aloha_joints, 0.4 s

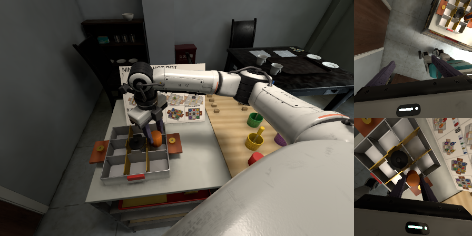R joints 73 36 -74 98 -106 99 41, 477 -175 127, 3 -5 -100, 32 -95 6, 47. L joints -1 130 40 100 -40 111 -145, 301 322 497, 0 0 -100, 0 -100 0, 128. Torso joints 399. Base. Head -34 45. Camera 137 -46 571, 59 -40 -70, -57 -82 0
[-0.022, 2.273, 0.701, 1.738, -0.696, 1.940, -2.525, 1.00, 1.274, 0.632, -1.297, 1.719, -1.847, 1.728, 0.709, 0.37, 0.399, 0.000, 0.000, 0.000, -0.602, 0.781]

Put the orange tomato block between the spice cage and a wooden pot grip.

[-0.021, 2.272, 0.701, 1.739, -0.696, 1.940, -2.525, 1.00, 1.191, 0.628, -1.344, 1.685, -1.927, 1.629, 0.692, 0.26, 0.399, 0.000, 0.000, 0.000, -0.600, 0.780]
